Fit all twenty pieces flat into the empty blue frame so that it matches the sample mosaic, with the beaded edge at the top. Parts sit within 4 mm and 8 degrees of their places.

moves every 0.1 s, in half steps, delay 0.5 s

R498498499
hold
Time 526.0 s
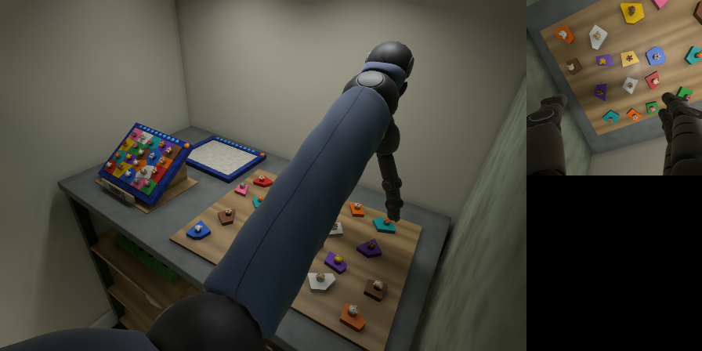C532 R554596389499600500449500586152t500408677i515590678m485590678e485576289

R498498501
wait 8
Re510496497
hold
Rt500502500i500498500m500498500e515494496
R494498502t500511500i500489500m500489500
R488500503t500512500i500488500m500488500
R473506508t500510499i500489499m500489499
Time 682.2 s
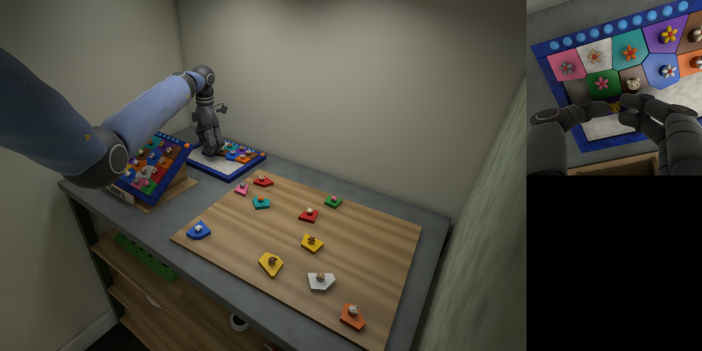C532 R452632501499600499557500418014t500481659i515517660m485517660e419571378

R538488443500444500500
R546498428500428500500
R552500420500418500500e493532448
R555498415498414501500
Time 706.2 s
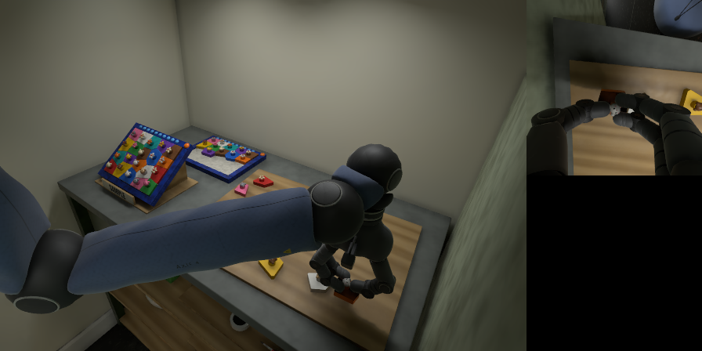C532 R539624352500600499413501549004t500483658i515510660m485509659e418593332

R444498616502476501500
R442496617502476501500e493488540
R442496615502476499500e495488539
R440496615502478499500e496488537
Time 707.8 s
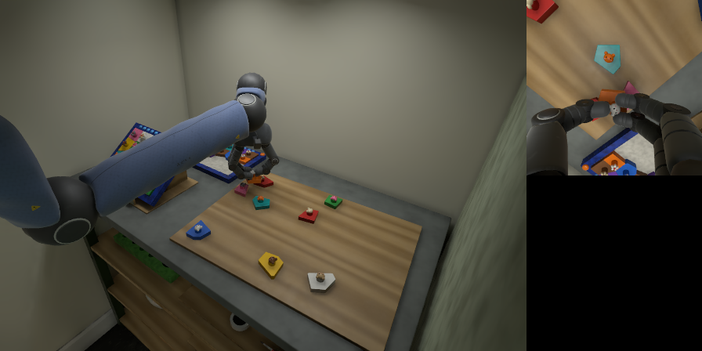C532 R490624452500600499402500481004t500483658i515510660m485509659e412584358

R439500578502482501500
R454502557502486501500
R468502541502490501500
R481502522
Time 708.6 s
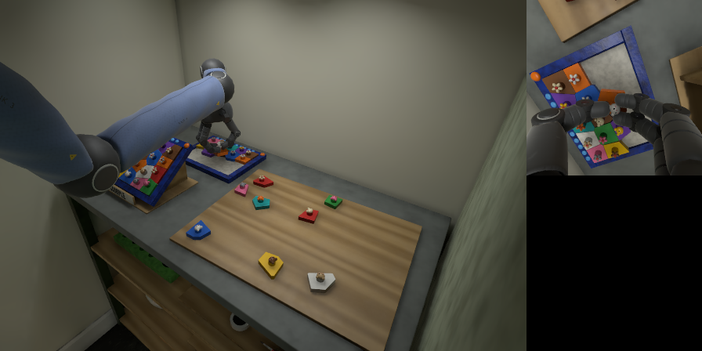C532 R462626491501600499412500452004t500483658i515510660m485509660e417573376

R498508499
hold
R498500499
hold
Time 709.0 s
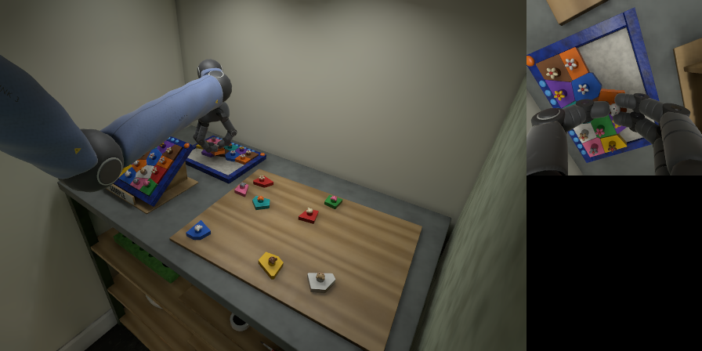C532 R460628493500600499413500451004t500483658i515510660m485509660e418572376

R498496499
hold
hold
hold
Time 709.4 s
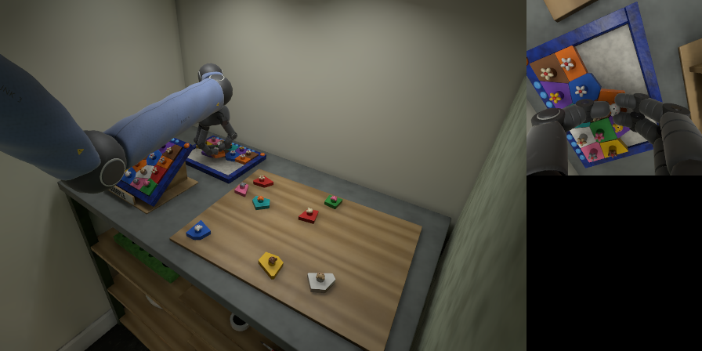C532 R460630493500600500413500451004t500483658i515510660m485509660e419573376

R498498499502502501500
R497498497502506501500
R497502497
R498504499
R498506499
R498506499
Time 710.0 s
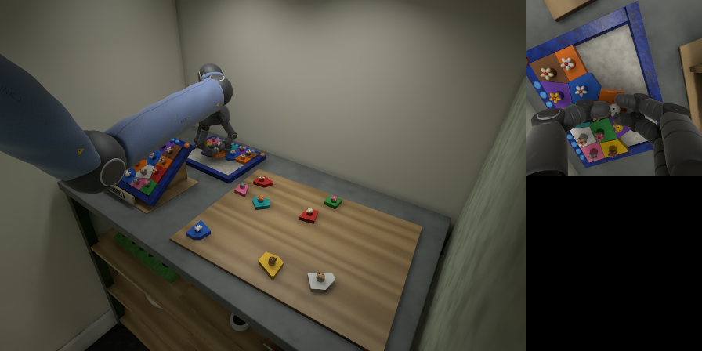C532 R460630493500600500413500451004t500483658i515510660m485509660e419573376

R498506499
R498504501
R499502502
R499500502
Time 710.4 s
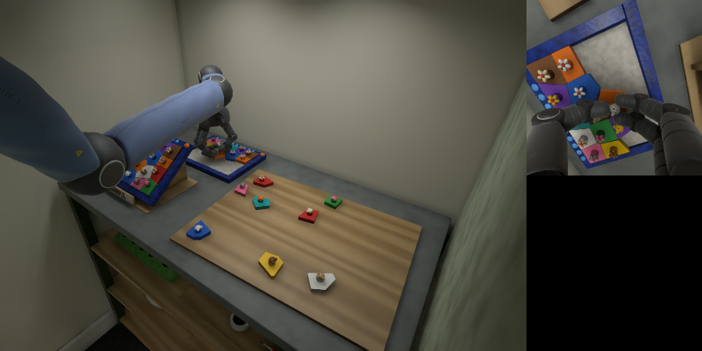C532 R460631493499600501412500453004t500483658i515510660m485509660e419573375

R500500500
hold
R498498499
hold
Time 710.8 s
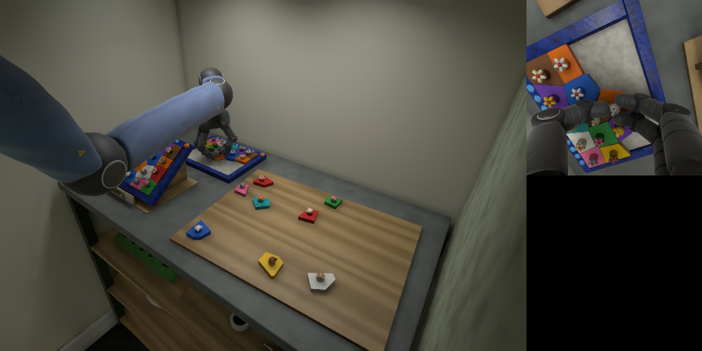C532 R460633494499600501412500453004t500483658i515510660m485509660e420573375

R498496499
hold
hold
hold
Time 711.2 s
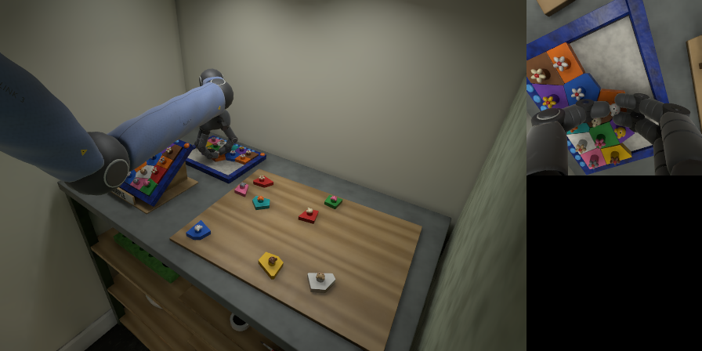C532 R460634494499600501412500453004t500483658i515510660m485509660e421573375

Rt500501499i500499499m500499499
R498494499t500499500i500499500m500499500
Rt500498500i500502500m500502500
Rt500497500i500503500m500503500
Rt500497500i500504500m500505500
Rt500497500i500504500
Rt500501500i500504500m500506500
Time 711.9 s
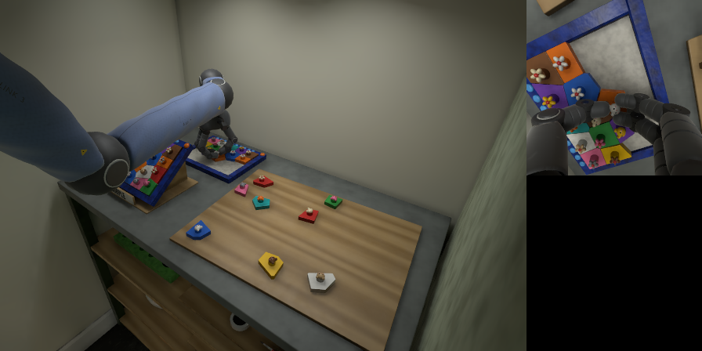C532 R460634494499600501412500453005t500482658i515510660m485509660e421573375

Ri500503500
hold
Rt500501500
Ri500501500
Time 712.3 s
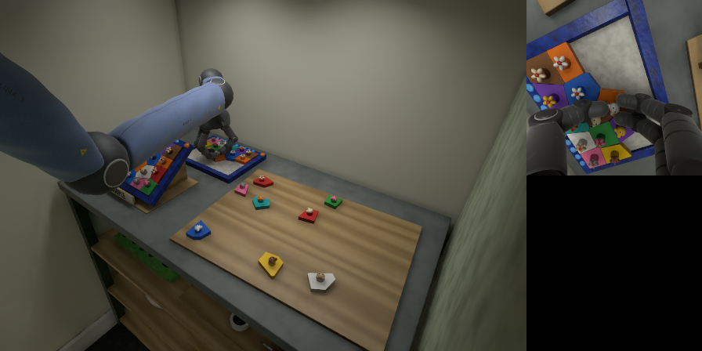C532 R460634494499600501412500453012t500479659i515514660m485513660e421573375

hold
R498490499
R498482499
R499474496
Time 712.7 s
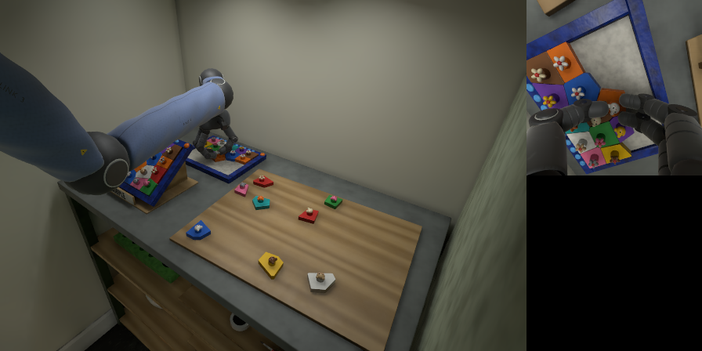C532 R460634494499600501412500453014t500481659i515517660m485517660e421573375

R502466493
R510464483
R518470470500502500500
R532480451
R547490434498504501500
R558494419498506501500
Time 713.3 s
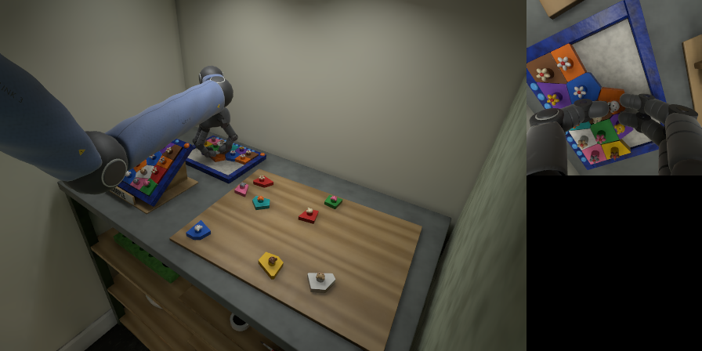C532 R461630493499600501412500453014t500481659i515517660m485517660e418573376

R564496406499506498500
R568498399499506498500
R570498398498508499500
R568496399498508499500
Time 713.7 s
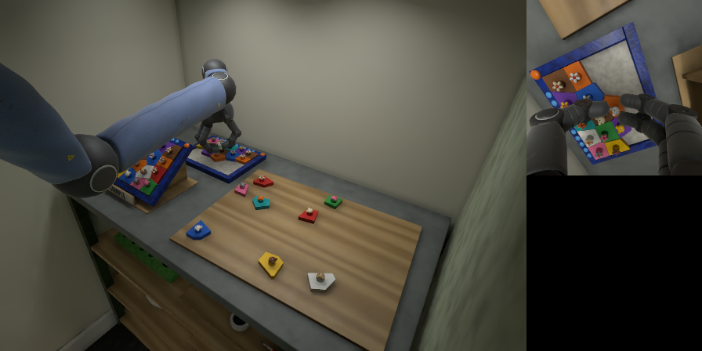C532 R466625485499600501411500454014t500481659i515517660m485517660e414576372

R565498396498506499500
R563498394498506499500
R563496394498506499500
R560496393498506499500
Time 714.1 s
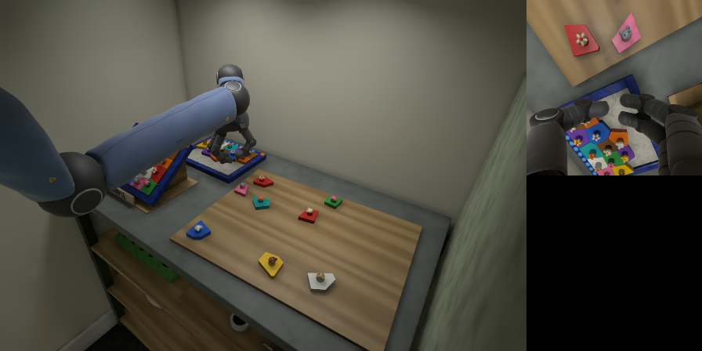C532 R481625465499600502409499459014t500481659i515517660m485517660e411581364

R559496393498508499500
R556496390498508499500
R553498389498506499500
R551498389498506499500
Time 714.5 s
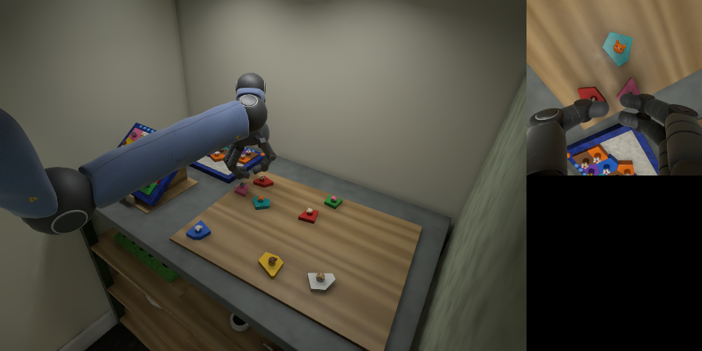C532 R495625443499600501407499464014t500481659i515517660m485517660e408584358

R551496387498508499500
R548496386498508499500
R546496385498506499500
R546496385499506498500
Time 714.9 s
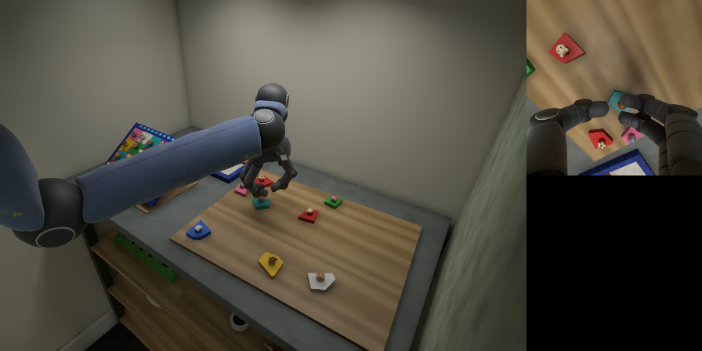C532 R508625419499600501405499468014t500481659i515517660m485517660e407587353

R543496383499506498500e520506482
R539498389498506499500e522506481
R532504403498506499500e524506476
R527508421498504499500e523506472
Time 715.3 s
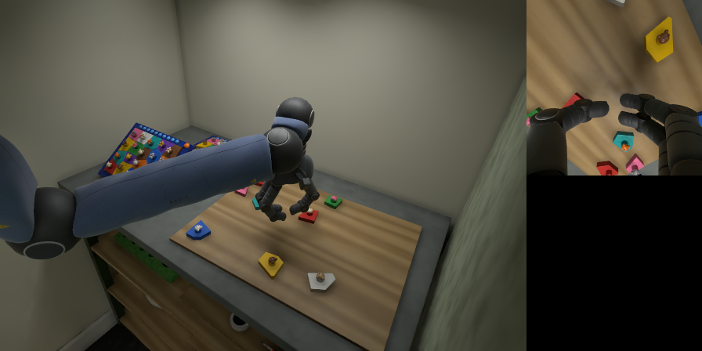C532 R519625395499600501404499473014t500481659i515517660m485517660e408588349

R521512442498504499500e519508474
R512510463
R505508480
R500502492
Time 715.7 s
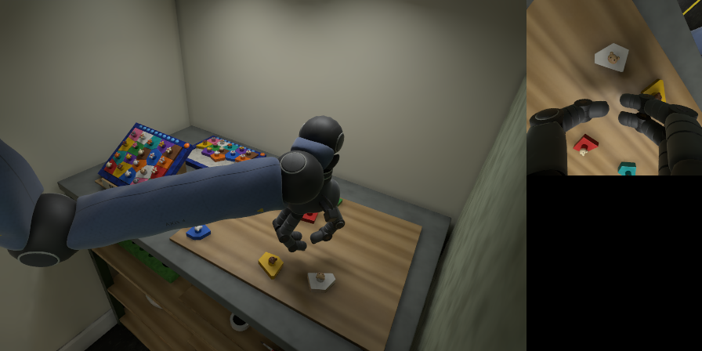C532 R528625371499600501403500478014t500481659i515517660m485517660e411589346

R499500496
hold
hold
hold
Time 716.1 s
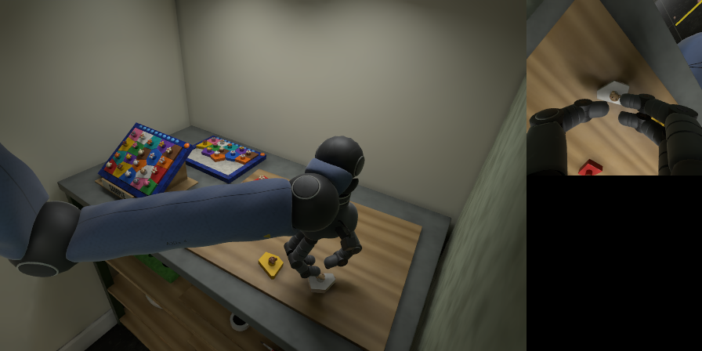C532 R532628360500600501402500480014t500481659i515517660m485517660e413590343

hold
R498502499t500497500i500503500m500503500
R498510499500498500500
R498520499
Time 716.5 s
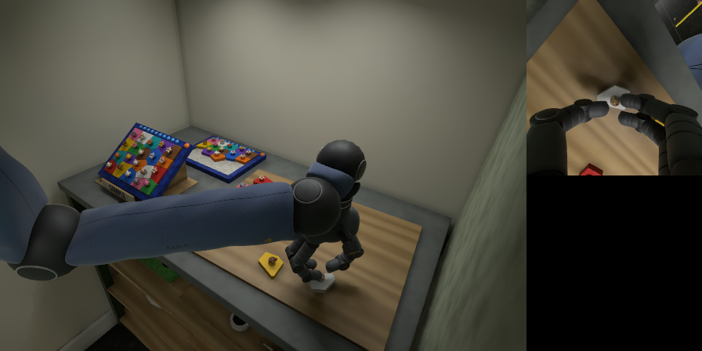C532 R532629359500600500402500480014t500481659i515517660m485517660e413590342

R498524499
R498520499
R499512498
hold
R498502499
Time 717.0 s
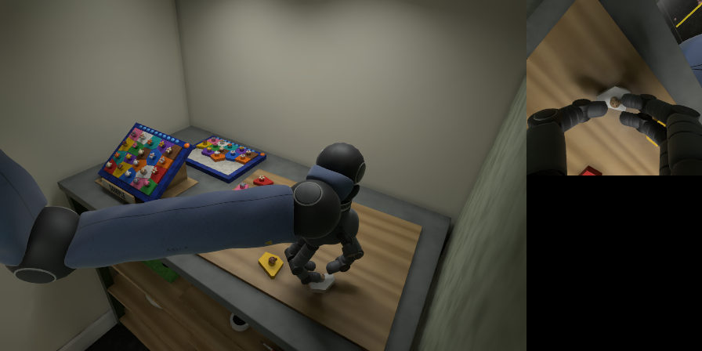C532 R532632359500600500402500479019t500478659i515520660m485520660e413591340

hold
Ri500501501
Rm500501501
hold
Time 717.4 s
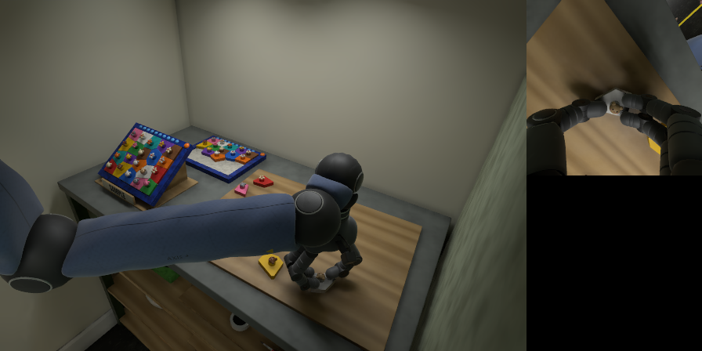C532 R532635359500600500402500479019t500478658i515520660m485520660e413592338

hold
Rt500505501i500496501m500496501
R498500499
Rt500505500i500495500m500495500
Rt500504500i500495500m500495500
Rt500498500i500495500m500495500
Ri500495500m500495500
Ri500495500m500495500
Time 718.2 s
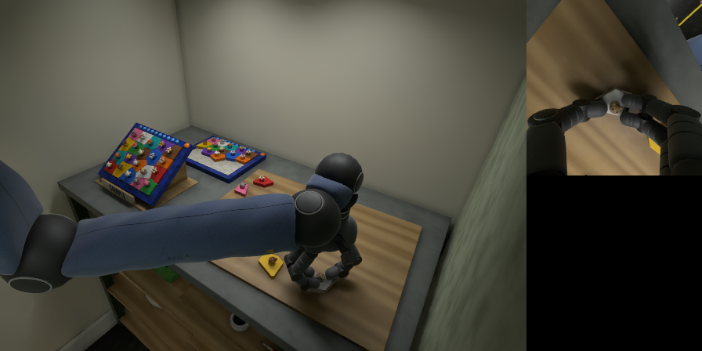C532 R532635359500600500402500479014t500481659i515518660m485518660e413592338

Ri500500501m500495500
Rt500501500m500501500
Rt500503499i500499500m500501500
Rt500504498i500499499m500501499
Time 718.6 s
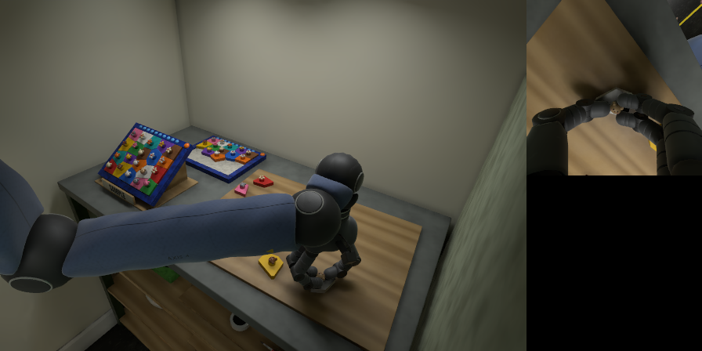C532 R532635359500600500402500479008t500482658i515512660m485512660e413592338

Rt500504499i500497499m500498499
R498498499
hold
R498496499m500499500
hold
R498494499
R497486497
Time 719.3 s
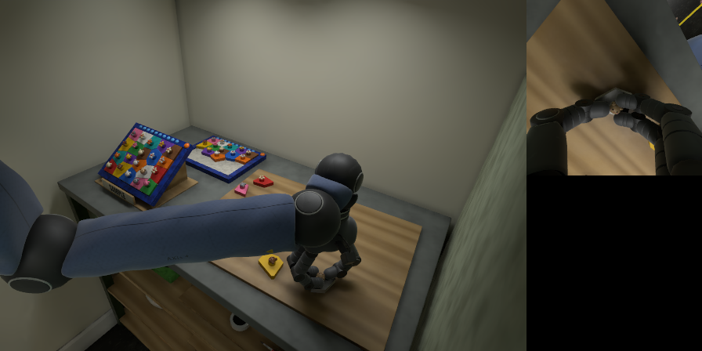C532 R532635359500600500402500479005t500483658i515511659m485509659e413592338

R497478497
R498472499
R497468503500502500500
R496468507500506500500
R488468516500514500500
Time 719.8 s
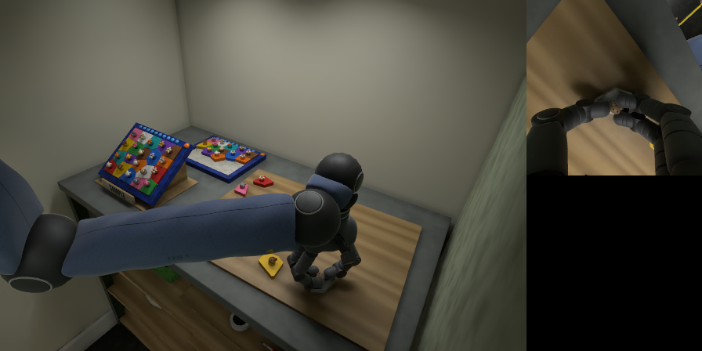C532 R532635359500600500402500479004t500483658i515511660m485510659e413592338

R482470530500524500500
R471476550500540500500
R459488568500558500500
R450494585500572500500e485514456
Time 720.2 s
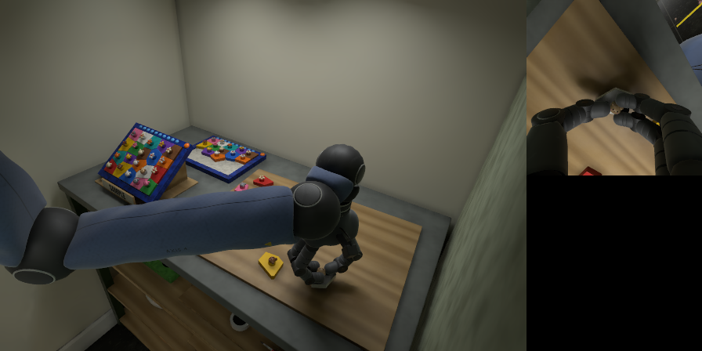C532 R532628360500600500402500481004t500483658i515511660m485510659e413590342

R446496599500580500500e500520427
R441498607502586499500e510518433
R440500607504588499500e512510461
R440498609504588501500e514502485
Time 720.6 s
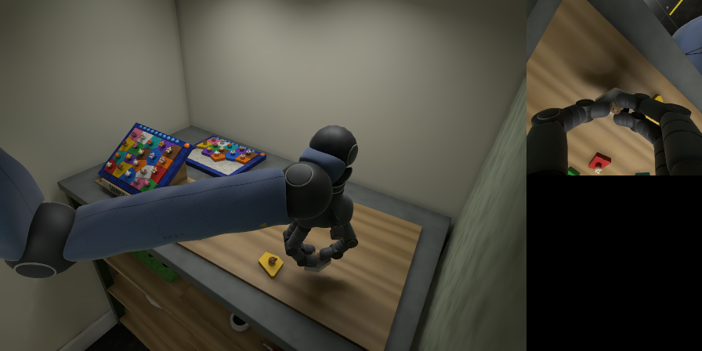C532 R527624369500600500400500504004t500483658i515511660m485510659e409591341

R440496609504588501500
R440496609504588501500
R440496609504588501500
R442496609504588501500t500503499i500496499m500498500
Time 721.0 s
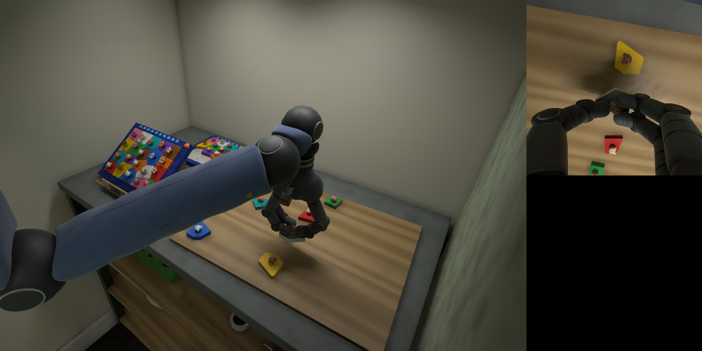C532 R516624390501600499421501561004t500483658i515511660m485510659e410595328

R442494609504588501500
R442494609502588501500
R442494609502588501500
R441496611504588501500
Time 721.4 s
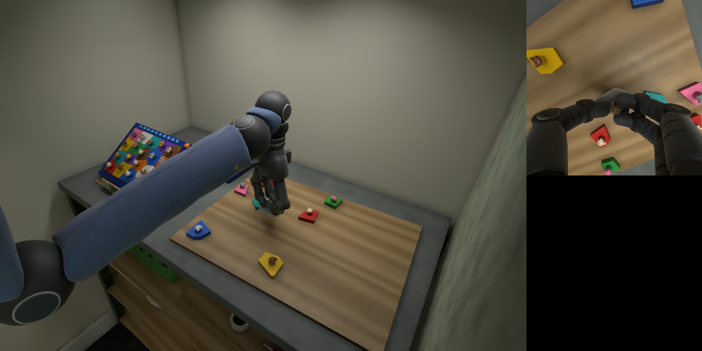C532 R503624414501600499475501597004t500483658i515511660m485510659e416594326

R440494609504588499500
R440494609504588499500
R443494610504588501500
R447494603504582501500
